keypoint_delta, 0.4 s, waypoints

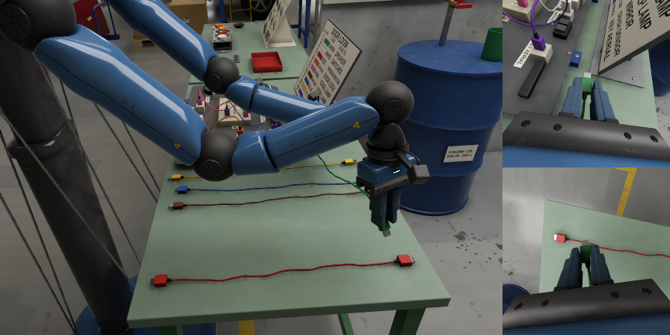R 236 476 513, 8 98 -16, -91 0 -42, 18. L 166 553 997, -12 57 81, 99 0 14, 18. Base. Camera 634, -2 56 83, 100 4 0

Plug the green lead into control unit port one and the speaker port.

R500405500483501493516501508 L501405500481500497517500502 B500500500
